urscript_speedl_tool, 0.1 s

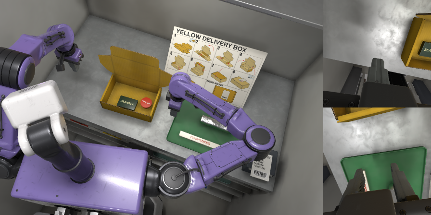R 93 1062 495, 0 100 0, 33 0 94, 50. L -340 978 643, 0 100 1, 95 0 -31, 0. Base. Camera 1186, 3 91 42, 100 -3 0

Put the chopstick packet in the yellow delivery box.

speedl(in_tool([-0.199, -0.080, 0.024, 0.00, 0.00, 0.00]), a=5) # right
rq_move(119) # right
speedl(in_tool([0.000, 0.000, 0.000, 0.00, 0.00, 0.00]), a=5) # left
rq_move(254) # left
set_base([0.000, 0.000, 0.00])
